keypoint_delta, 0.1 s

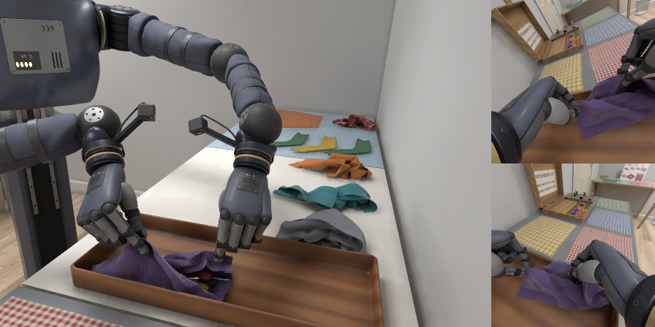R -145 311 475, 55 83 -12, -17 -3 -98, 0, tips 12 44 125, 16 54 126, 6 45 63, -10 43 56, -22 42 51. L -27 323 477, -23 97 -9, -1 9 100, 0, tips 15 -40 123, 17 -54 124, 7 -45 63, -10 -42 56, -22 -41 51. Base. Camera 401, 1 34 94, 100 -4 0

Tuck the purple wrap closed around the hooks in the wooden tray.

R500500500t504522492i504479491m500500500r499499500l501500500 L499501492499499497498498497t501487495i502512495m500500500r500500500l501501501 B500500500
